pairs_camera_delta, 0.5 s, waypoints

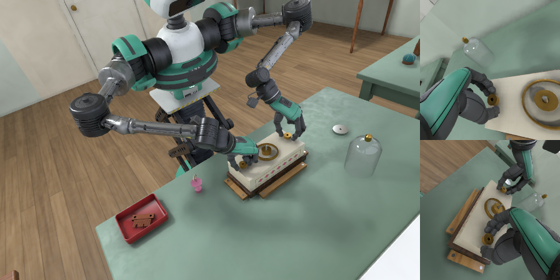R 102 75 793, 15 75 65, 83 -45 32, 27, tips 15 26 124, 24 67 125, 7 68 126, -10 41 66, -22 39 60. L 264 -19 858, 16 75 64, -88 -19 45, 27, tips 14 -25 125, 24 -68 126, 7 -68 126, -10 -40 66, -22 -39 59. Base. Camera 674, -16 -75 -64

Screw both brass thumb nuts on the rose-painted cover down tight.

R: position x=+1 y=+0 z=-1 rotation rx=-9.1 ry=-43.1 rz=-37.7 grip=-1 thumb thumb_x=+0 thumb_y=+0 thumb_z=+0 middle middle_x=+0 middle_y=+0 middle_z=+0 ring ring_x=+0 ring_y=+0 ring_z=+0 little little_x=+0 little_y=+0 little_z=-1 | L: position x=-1 y=-1 z=+2 rotation rx=-8.7 ry=-43.7 rz=-37.3 grip=-1 thumb thumb_x=+0 thumb_y=+0 thumb_z=+0 index index_x=+0 index_y=+0 index_z=+0 middle middle_x=+0 middle_y=+1 middle_z=+0 ring ring_x=+0 ring_y=+0 ring_z=+0 little little_x=+0 little_y=+0 little_z=+0 | base forward=+0 left=-1 turn_left=+0.0
